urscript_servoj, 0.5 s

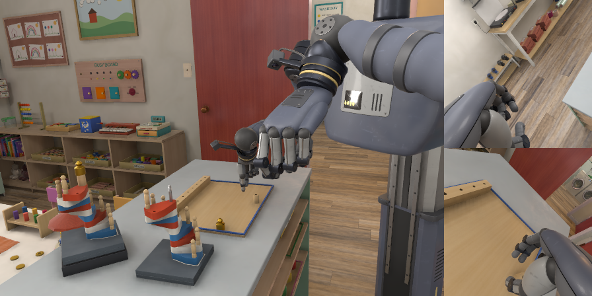R joints -54 36 23 133 14 -109 137, 125 -480 79, 3 -2 -100, -63 -78 0, 31, tips 15 24 124, 23 70 125, 6 70 125, -10 40 66, -22 39 60. L joints 84 38 -73 131 58 -108 92, 453 115 353, 0 0 -100, -98 -18 0, 9, tips 18 -30 106, 18 -64 107, 7 -44 74, -10 -40 66, -22 -39 59. Torso joints 795. Base. Camera 782 494 541, -49 -83 -26, -85 52 -5
servoj([-0.9438, 0.6318, 0.4004, 2.3243, 0.2376, -1.9084, 2.3838]) # right
rq_move(172) # right
set_thumb([0.015, 0.024, 0.124]) # right
set_index([0.023, 0.070, 0.125]) # right
set_middle([0.006, 0.070, 0.125]) # right
set_ring([-0.010, 0.040, 0.066]) # right
set_little([-0.022, 0.039, 0.060]) # right
servoj([1.4728, 0.6620, -1.2676, 2.2794, 1.0045, -1.8920, 1.6129]) # left
rq_move(231) # left
set_thumb([0.018, -0.030, 0.106]) # left
set_index([0.018, -0.064, 0.107]) # left
set_middle([0.007, -0.044, 0.074]) # left
set_ring([-0.010, -0.040, 0.066]) # left
set_little([-0.022, -0.039, 0.059]) # left
set_torso([0.795])
set_base([0.000, 0.000, 0.0000])

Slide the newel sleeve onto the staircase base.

servoj([-1.0032, 0.5589, 0.3592, 2.3195, 0.2039, -1.8790, 2.4346]) # right
rq_move(173) # right
set_middle([0.006, 0.069, 0.125]) # right
set_ring([-0.010, 0.040, 0.065]) # right
set_little([-0.021, 0.039, 0.060]) # right
rq_move(230) # left
set_thumb([0.018, -0.029, 0.106]) # left
set_little([-0.021, -0.040, 0.059]) # left
set_base([0.000, 0.000, 0.0005])
